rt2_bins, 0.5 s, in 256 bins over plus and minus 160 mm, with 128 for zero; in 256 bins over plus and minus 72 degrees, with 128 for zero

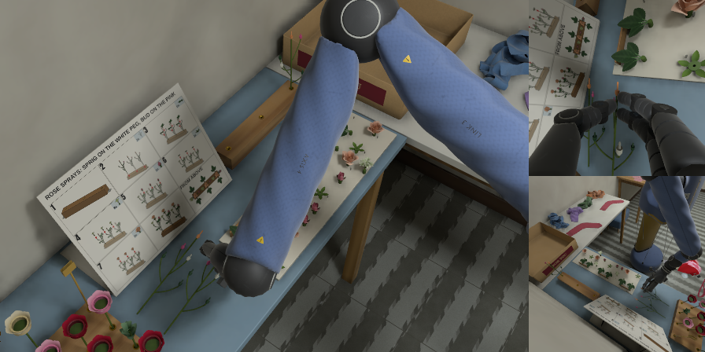R 600 -696 64, 9 -61 -79, -56 63 -55, 0, tips 0 -12 176, 15 10 178, -15 10 179. Base. Camera 730 -60 1183, -22 -58 -78, -94 35 0

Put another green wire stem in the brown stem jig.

0 127 128 151 128 128 128 255 128 128 128 128 128 128 128 128 128 128 128 128
